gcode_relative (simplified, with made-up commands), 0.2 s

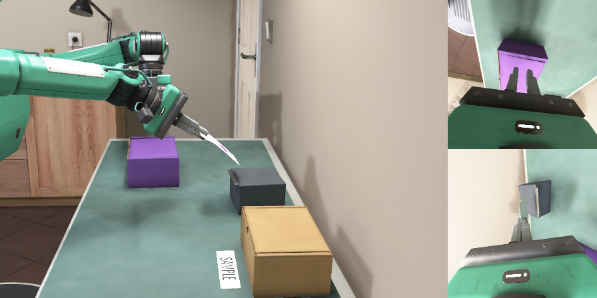R 717 -221 196, 82 21 -54, -52 -14 -84, 0. L 538 87 151, 6 -24 -97, 97 23 0, 18. Base. Camera 860 -1405 518, -7 95 -29, 100 8 2

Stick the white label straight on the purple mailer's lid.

T1 G91 G1 X-2.4 Y5.0 Z0.6 A-0.1 B0.4 C1.8 S0.0
